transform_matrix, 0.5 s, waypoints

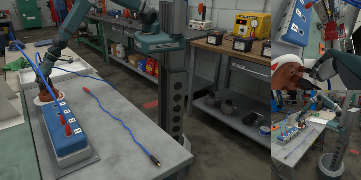R 710 252 995, 43 -33 -84, 49 87 -9, 3, tips 15 33 125, 16 55 126, 7 45 63. Base. Camera 415 1296 1414, -17 -88 -45, -98 21 -5
matrix: -0.762 0.487 0.426 0.710 0.373 0.869 -0.326 0.252 -0.529 -0.089 -0.844 0.995; gripper: 0.003; thumb: 0.015 0.033 0.125; index: 0.016 0.055 0.126; middle: 0.007 0.045 0.063
base: 0.000 0.000 0.000

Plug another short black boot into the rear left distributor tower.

matrix: -0.756 0.492 0.432 0.710 0.379 0.867 -0.324 0.250 -0.534 -0.081 -0.842 0.979; gripper: 0.000; thumb: 0.019 0.074 0.103; index: 0.025 0.017 0.101; middle: 0.007 0.045 0.062
